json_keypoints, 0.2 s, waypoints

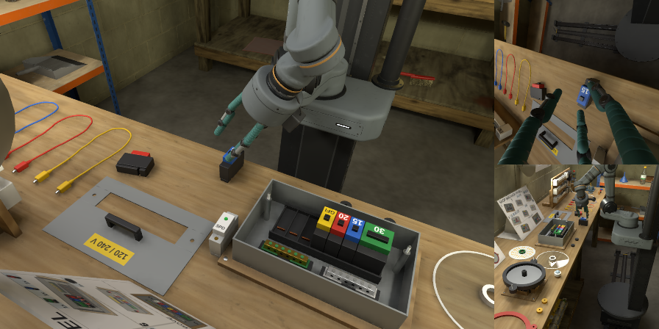R 404 -90 933, -3 -52 -86, -84 47 -26, 61. Camera 933 198 1401, -68 -32 -66, -45 89 3
{"arm": {"points": [407.2, -27.7, 1035.6, 438.4, -108.8, 943.4, 369.6, -70.6, 922.5]}}

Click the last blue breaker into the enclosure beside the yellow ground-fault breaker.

{"arm": {"points": [405.3, -35.4, 1024.1, 438.1, -115.6, 931.6, 369.1, -77.9, 910.3]}}
